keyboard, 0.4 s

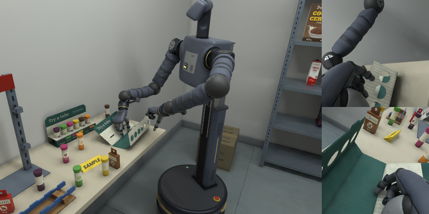R -184 685 1206, 25 96 -11, -41 0 -91, 33, tips 14 14 125, 15 81 125, 7 43 75, -10 40 66, -21 39 59. L -26 603 1186, -37 91 16, 32 29 -90, 57, tips 15 2 124, 15 -96 125, 6 -44 74, -9 -41 66, -21 -39 60. Base. Camera 1502, 1 39 92, 100 -4 0

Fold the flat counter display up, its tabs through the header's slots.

R> d1 thumb -2 -1 -1
